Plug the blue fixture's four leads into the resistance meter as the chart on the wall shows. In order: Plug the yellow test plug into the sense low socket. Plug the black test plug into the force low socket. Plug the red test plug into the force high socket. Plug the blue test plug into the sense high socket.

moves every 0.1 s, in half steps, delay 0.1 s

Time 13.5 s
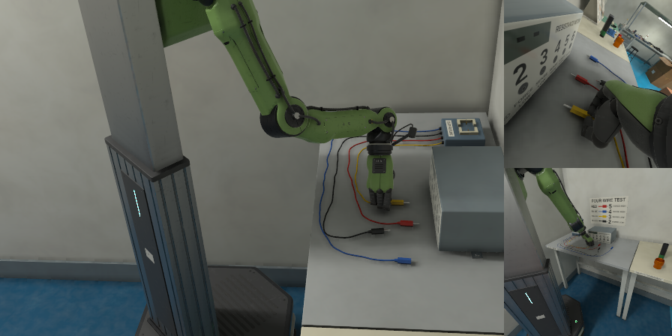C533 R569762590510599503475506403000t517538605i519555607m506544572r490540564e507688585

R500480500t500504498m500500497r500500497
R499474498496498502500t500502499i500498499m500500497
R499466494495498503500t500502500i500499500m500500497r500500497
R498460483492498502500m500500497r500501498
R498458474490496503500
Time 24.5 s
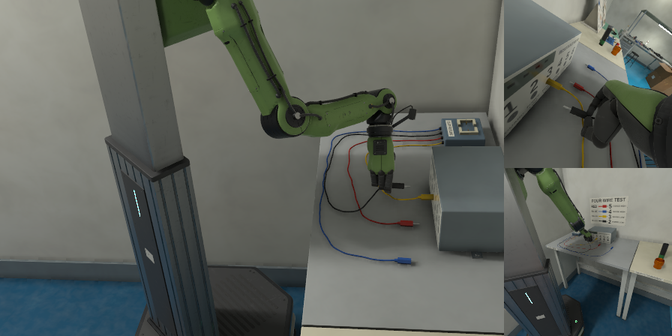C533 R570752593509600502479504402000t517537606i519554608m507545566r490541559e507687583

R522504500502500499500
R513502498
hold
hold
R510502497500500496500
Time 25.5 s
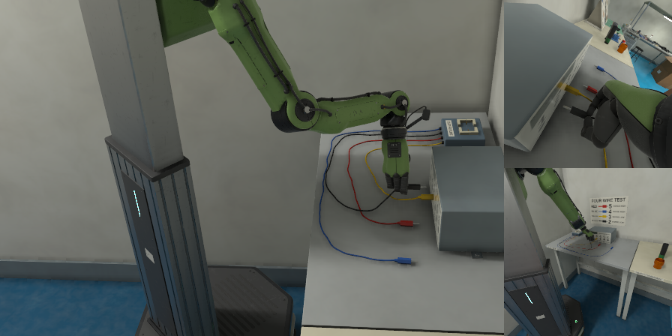C533 R580753593515599504477508403000t517537606i519554608m507545566r490541559e513686586

hold
R503500501
hold
hold
R504498500500500500500
R509498500
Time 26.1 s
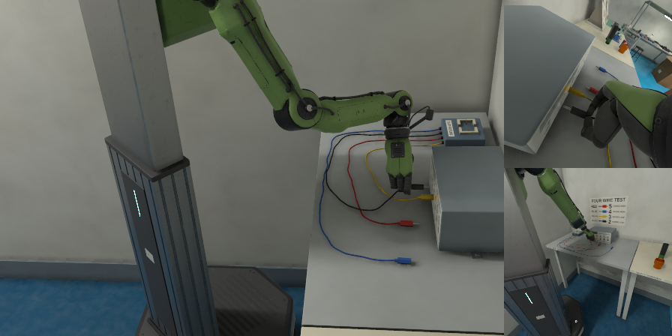C533 R582753592515599505477508403000t517537606i519554608m507545566r490541559e514685587

R511500499
R511500499
R513500498502500499500
R513498500
R515498499
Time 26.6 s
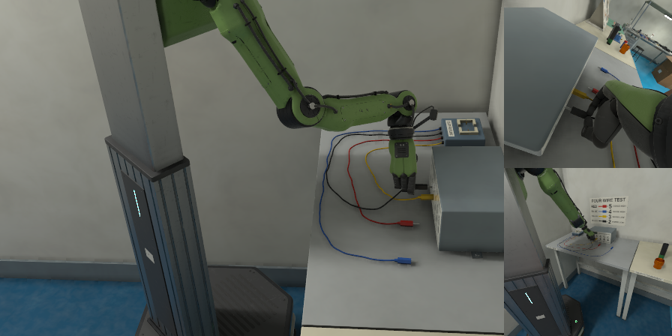C533 R584753592515599505477508403000t517537606i519554608m507545566r490541559e516685588

R520498499i501496498
R524498499502498499500t502504498i501495498m500500499r500501499
R527496500m500500498r500501498
R531494500t502505498i501494497
R530494501502500499500t502506498i502493496m500500498r500501498
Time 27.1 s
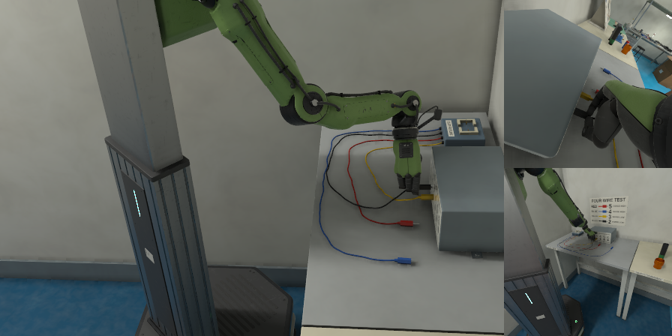C533 R587753592515599506478509403000t516538606i519555608m507545565r490542558e519683590

R530494503
R527494500i502492495
R512498501i501491495
R496500500499498498500
R491502500
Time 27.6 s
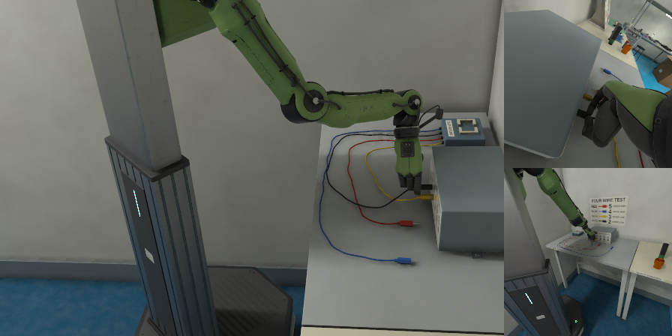C533 R588753592515599506477509403000t517539606i519556609m507545563r490543556e519683590

hold
R494500501t501504498i501494497
hold
Rt500505497
R498500501t500502498i501498498m499500502r500499502
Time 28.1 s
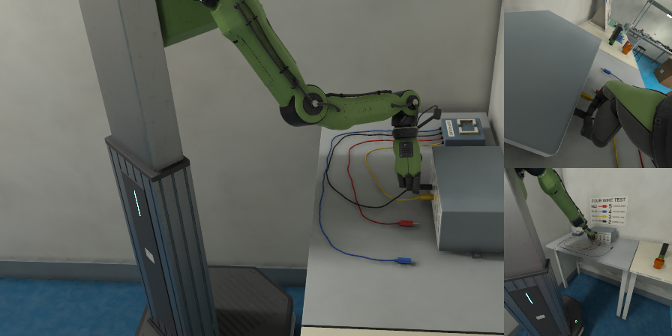C533 R587753592515599506478509403000t518538606i519554608m507545563r490543556e518684589

Rt500497499i500504499m499500504r500498506
R496500500t500494501i499508499m499499509r500499507
R492498502t500493502i499509500m500499509r500499506
R492490502t500495501r500499505
R493482499497500499500i500502500
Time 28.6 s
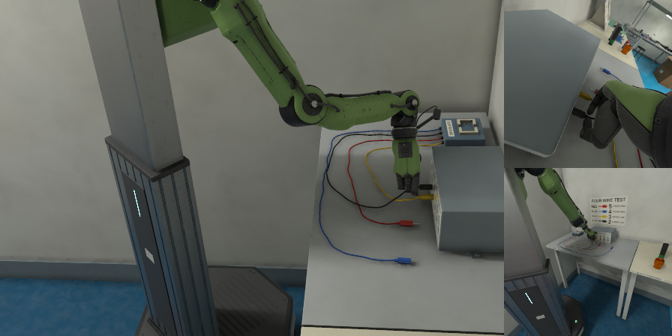C533 R586753592515599505478509403004t518533607i518561607m506543571r490541563e518684589

R489476492494502501500t500500499m500500501
R483474484493502504500
R473486464489500505500
R467502443486500507500
R462510434486500507500
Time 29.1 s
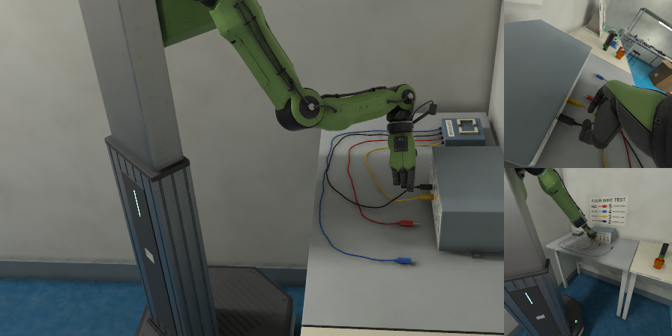C533 R582748588513599499477502403007t518531606i518563608m506543574r490540566e515684584

R464512433486498507500
R468510442488498508500
R474506453490500507500
R479504463493500504500
R485504474495500503500
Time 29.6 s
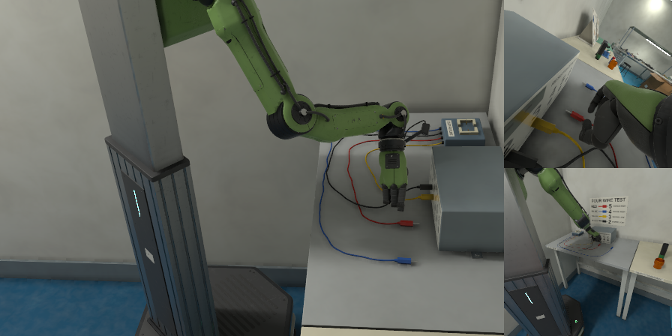C533 R573750571507599488478490403007t518531606i518563608m506543574r490540566e510683575

R491502487
hold
hold
hold
hold
R500508500502500499500
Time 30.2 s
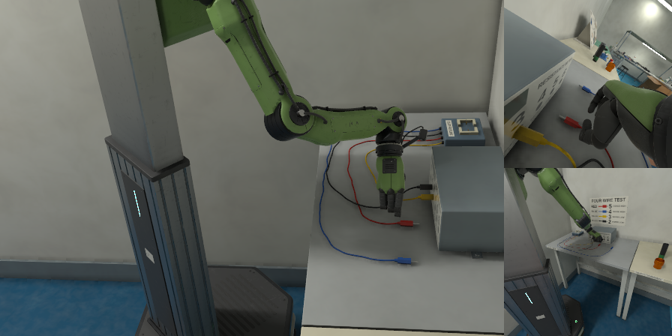C533 R571751568505599485479487403007t518531606i518563608m506543574r490540566e509682573

R500518500504500498500
R500530500505500497500
R500536500505500497500
R500534500506500499500
R500526500
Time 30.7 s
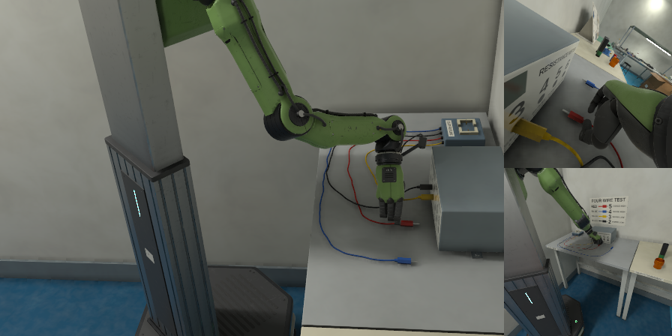C533 R571758568507599489478491403007t518531606i518563608m506543574r490540566e509683575

R498518501504500498500
R498514501
R500510500
R501508502
R501504502500500500500
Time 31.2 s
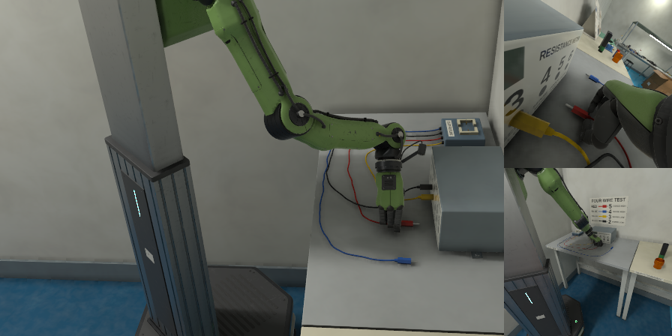C533 R571762568508599492478493403007t518531606i518563608m506543574r490540566e509684577

hold
hold
R499502498t500503501i500495500
hold
Rt500503501i500495500
Rt500502501i501495500
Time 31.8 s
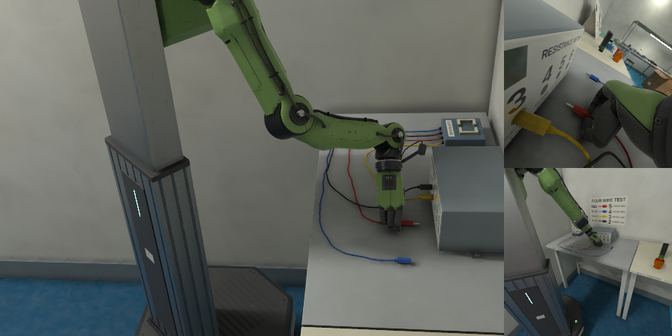C533 R571762568508599492478494403002t518535605i518559608m506543574r490540566e509684577

Rt500502501i501495500
Rt500498501i501495500
Ri499500500
Rt500501500i500497499r500500499
Rt500504499i500496498m500500497r500500497
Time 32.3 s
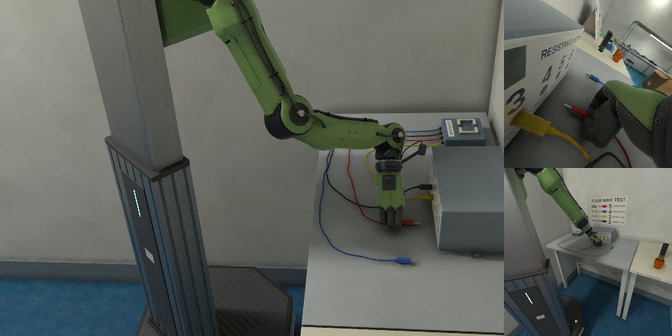C533 R571762568508599492478494403000t518535605i519554608m506543574r490540566e509684577

Rt500506498i501494497
Ri501494497m500500497r500500497
Rm500500497r500500497
Rm500500497r500500497
Rt501505498m500500497r500500497
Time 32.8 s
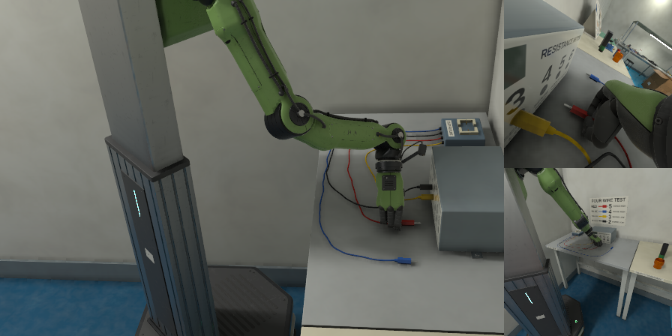C533 R571762568508599492478494403000t518537605i519553607m506543570r490540562e509684577

Rm500500497r500500497
hold
Rm500500497r500501497
hold
hold
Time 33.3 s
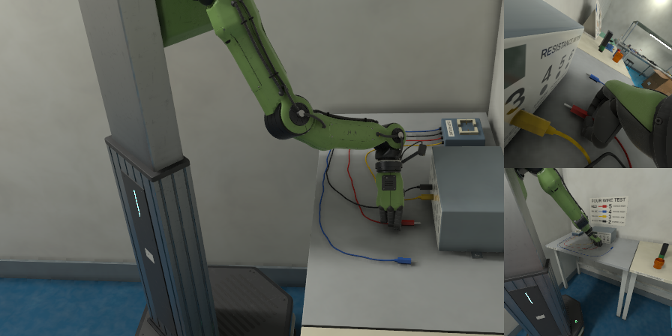C533 R571762568508599492478494403000t518537605i519553607m506544565r490541557e509684577

R498496501m500501498r500501499
R496492500498500501500
R493488499r499502499
R489482501496500502500t500503499i501497498
R488476499494500501500t500502500i501497499m500500501r500500501
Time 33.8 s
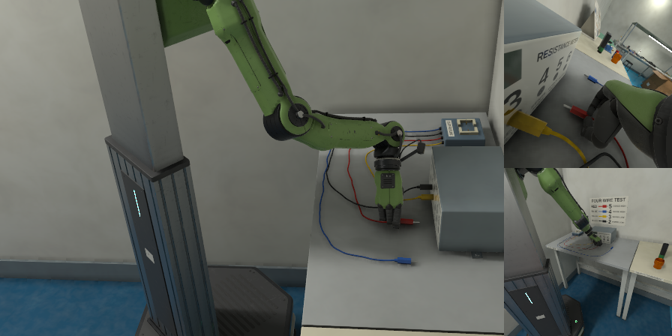C533 R570761568507599491478492403000t518537605i519553608m506544563r490543556e508684576

R492466493492502502500m500500502r500499503
R495454487490502503500m500500503
R499458480490502503500r500499502
R501480475492502502500t500503499i500496498
R503498476
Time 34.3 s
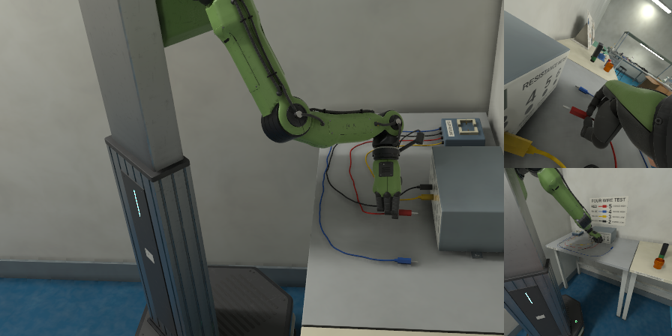C533 R568751565505598483477484404000t518536606i520553608m506544566r490542559e507682572

R509506487
R509506495
R504502500
hold
hold
hold
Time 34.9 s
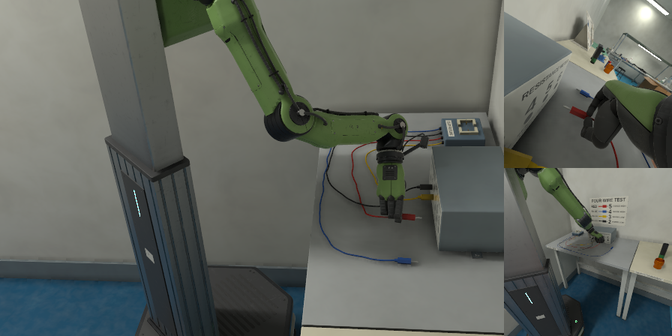C533 R570752562505598482477484404000t517536606i519553608m507544566r490542559e509681572

R510502497503496496500
R522504495504494494500
R526502494504494494500
R524502495504494494500
R521502496
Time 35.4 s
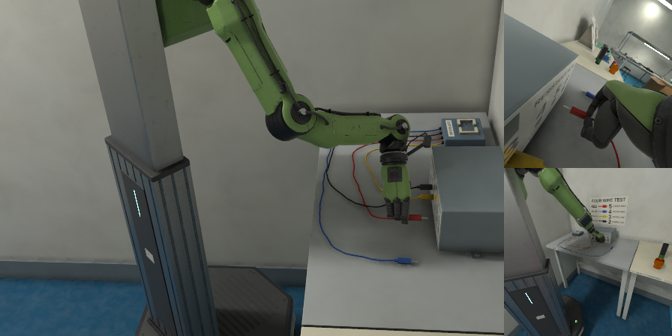C533 R574753561509598484480486403000t517536606i519553608m507544566r490542559e510681571

R514500497
R508498498
hold
hold
hold
R504500500
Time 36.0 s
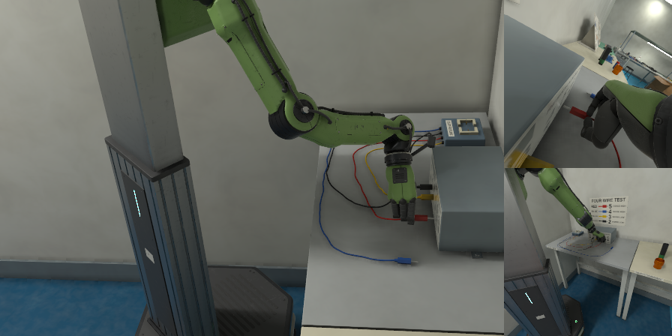C533 R577753560511598485481487403000t517536606i519553608m507544566r490542559e512680572

R511500499502500499500
R513500500
R511500499
R511498499
R514498497
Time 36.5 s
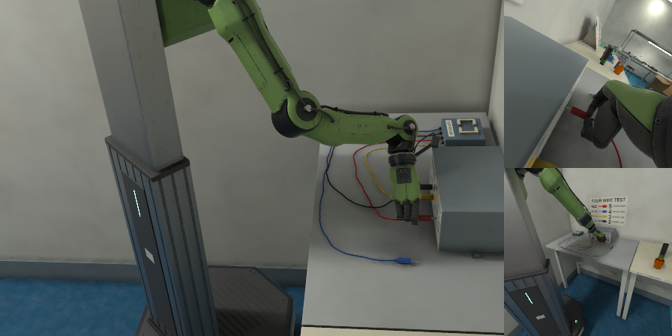C533 R580753560511598486481488403000t517536606i519553608m507544566r490542559e513680573

R517498498502498499500t501504499
R521498501t501504498
R522498500502500499500t501505498i501495497m500500499r500501499
R528496502t502506497i501494496m500500498r500501498
R530494501504498498500
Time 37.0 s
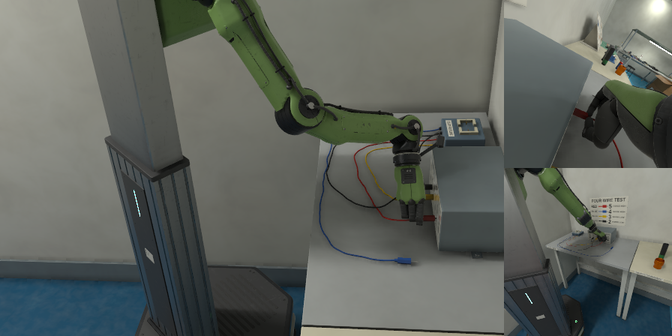C533 R582753559511599487481489402000t515537606i519554609m507544566r490542558e516679575

R535494503t503506497i501492495m500500498r500501498
R537494502
R525498501i502492495
R505500502499498498500
R484502504497500499500
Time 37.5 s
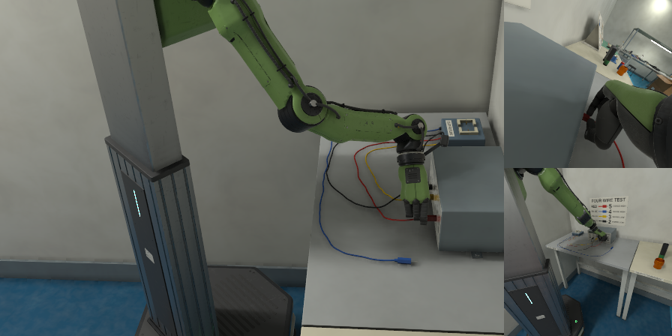C533 R584752559511599488481490402000t512536606i519555609m507544563r490543556e518679576

R484502504
R488502504
R494500501t501505498i500494497m500501499
Rt500504499
Rm500500501
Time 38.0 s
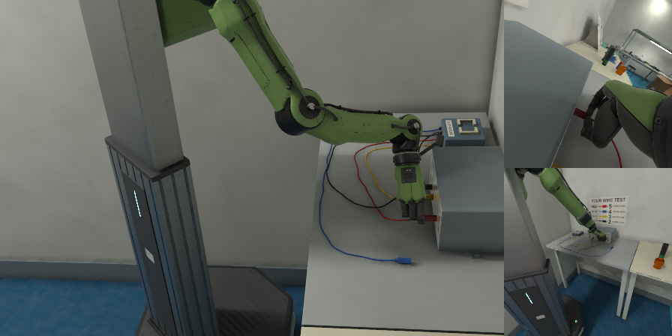C533 R582753560512598487481489402000t518537606i519553608m507545563r490543556e515679574

R500502500t500502499i500499499m500499503r500499502
Rt500498499i499506499m500497505r500497506
R497500499t500494501i499510500m500500507r500499507
R493498499t500494502i499510500m500500505r500498507
R494490501498500501500t500496501i499506501m500500503r500499505
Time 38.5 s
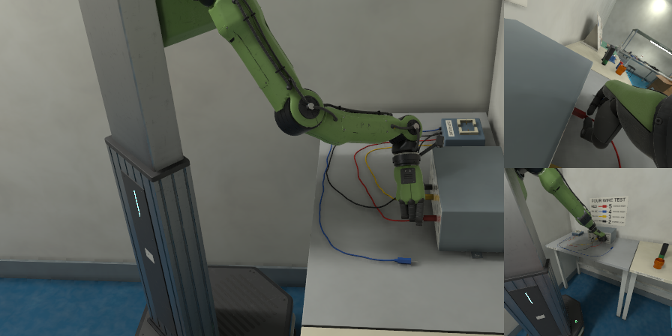C533 R582753560511598487481489402003t517534606i518559607m507543569r490541562e515680574

R494484501496498502500i500502500m500500502
R491484500497490504500t500500499m500500504
R488492499498482505500
R490506498501482506500
R494516496503486505500
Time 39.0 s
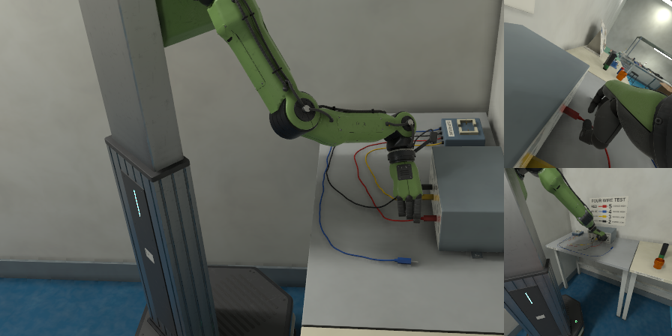C533 R579750560510599486490487401007t517531607i518563608m507544574r490540566e512679570

R499514498
hold
hold
hold
B500500499
B500500489
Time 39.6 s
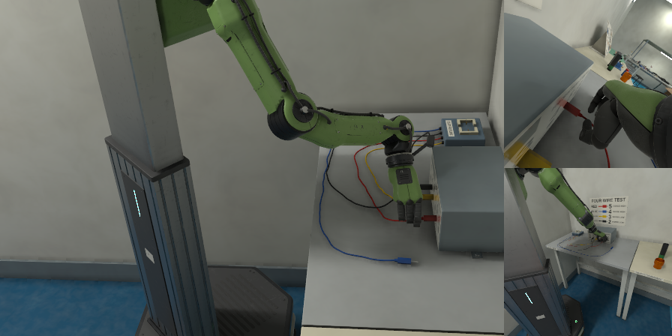C533 R579752559508599487495488401007t517531607i518563608m507544574r490540566e511679570

B500500472
R499500498 B500500456
B500500447
R496500497 B500500450
B500500462
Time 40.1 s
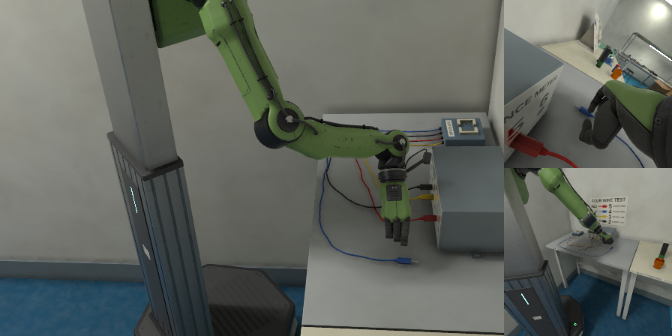C533 R568752541507599486482488403007t518531607i518563608m507544574r490540566e503679562

B500500482
hold
R504500503
hold
hold
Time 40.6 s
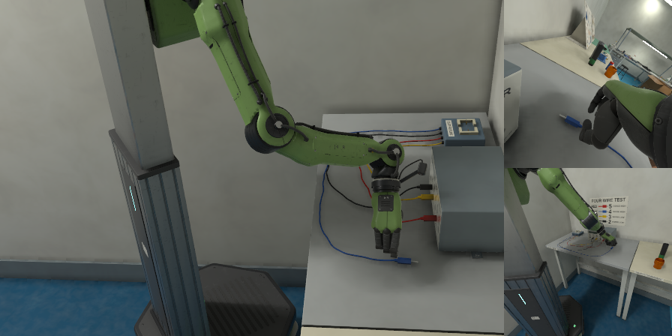C533 R563753535506599486477488404007t518531607i518563608m507544574r490540566e498679557

R498498501
hold
hold
R500500500
hold
hold
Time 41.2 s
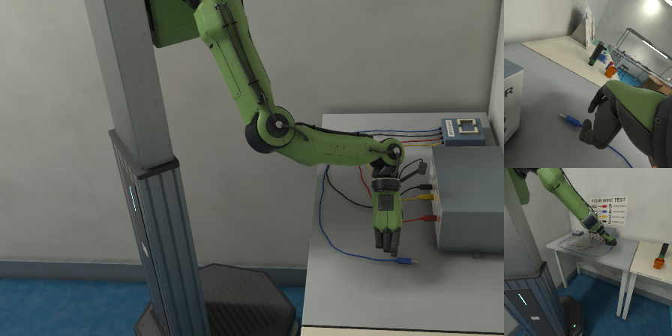C533 R563752535506599486477488404007t518531607i518563608m507544574r490540566e498679557

R500510500502500499500
R500522500504500500500
R498530501504498500500
R500534500506498499500
R500528500
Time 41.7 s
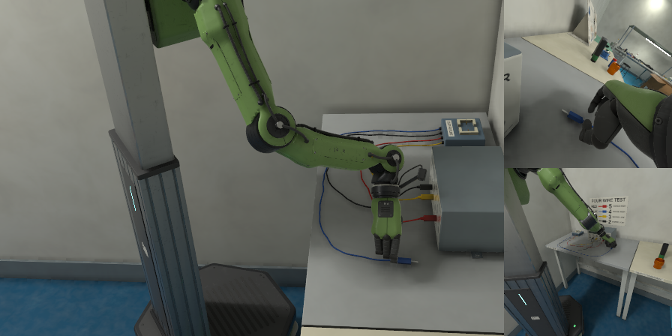C533 R563758535506599489478491403007t518531607i518563608m507544574r490540566e499680559

R501522502504500498500
R501516502504500498500
R498512501
hold
hold
